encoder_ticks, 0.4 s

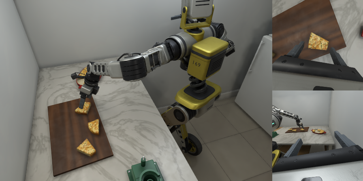R joints -10 48 35 134 -51 66 -51, 314 -199 289, 31 95 -7, 94 -30 17, 110. L joints 55 122 -79 121 -106 56 48, 236 570 76, 18 31 -93, 60 -78 -15, 88. Torso joints 356. Base. Camera -505 843 760, 59 -50 -64, -64 -77 0
1938,2592,2446,3577,1462,2799,1471,110,2671,3432,1151,3428,837,2681,2588,88,356,0,0,2048

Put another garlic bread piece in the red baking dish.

1938,2592,2446,3577,1462,2799,1471,110,2658,3332,1189,3230,1081,2793,2393,88,356,0,0,2048
